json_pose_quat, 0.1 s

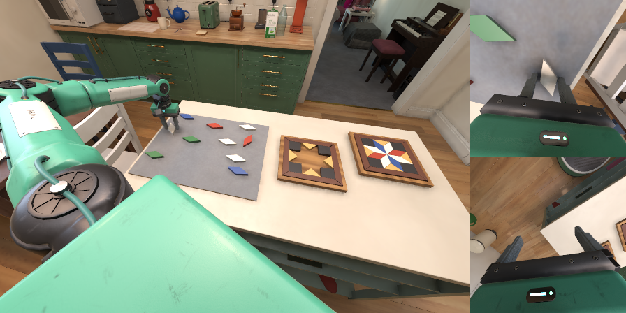R 458 -459 309, 0 0 -100, 0 100 0, 110. L 453 696 28, 0 0 -100, -57 82 0, 44. Base. Head 38 49. Camera 115 48 579, 52 40 -76, 61 -79 0
{"right": {"position": [0.458, -0.459, 0.309], "rotation": [0.001, 0.000, -1.000, 0.000], "gripper": 0.110}, "left": {"position": [0.453, 0.696, 0.028], "rotation": [0.003, 0.297, -0.955, 0.001], "gripper": 0.044}, "base": [0.000, 0.000, 0.000], "head": [0.655, 0.861]}

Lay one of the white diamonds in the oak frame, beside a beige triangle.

{"right": {"rotation": [0.000, 0.000, -1.000, 0.000]}, "left": {"gripper": 0.004}, "head": [0.654, 0.860]}
